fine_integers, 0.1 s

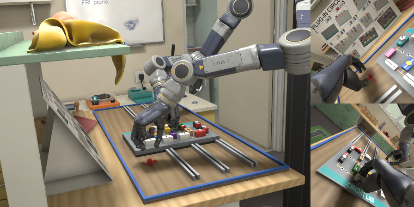R 480 -46 51, 3 3 -100, -2 100 3, 12, tips 15 33 124, 23 61 125, 7 60 125, -10 42 56, -22 42 51. L 630 164 70, 0 0 -100, -98 20 0, 26, tips 15 -27 124, 24 -68 125, 6 -67 125, -10 -40 66, -22 -39 59. Base. Camera 881 1039 424, -29 -92 -24, -95 32 -6
47999,-4616,5150,-353,31151,452,1234,1548,3306,12409,2345,6066,12484,694,6013,12513,-986,4235,5585,-2204,4165,5123,62969,16360,7039,-19841,24338,78,2574,1494,-2669,12429,2356,-6761,12541,604,-6726,12515,-975,-4023,6611,-2159,-3891,5946,0,0,0

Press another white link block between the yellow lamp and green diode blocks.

47966,-4690,4162,-364,31205,371,14,1732,5259,11702,2252,5177,12164,601,4968,12097,-998,4218,5587,-2170,4165,5120,63033,16350,7008,-19822,24357,81,2581,1482,-2682,12428,2355,-6699,12539,602,-6718,12517,-976,-4024,6623,-2140,-3893,5952,8,8,6
